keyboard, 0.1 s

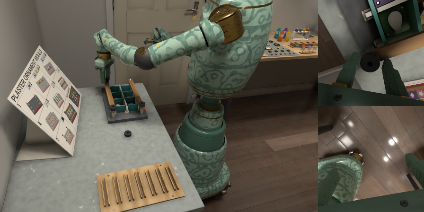R 39 688 1489, 0 100 0, 13 0 99, 110. L -222 596 1048, 0 100 0, -29 0 -96, 39. Base. Camera 679, 5 58 82, 100 -8 0

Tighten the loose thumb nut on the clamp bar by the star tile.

L> q12
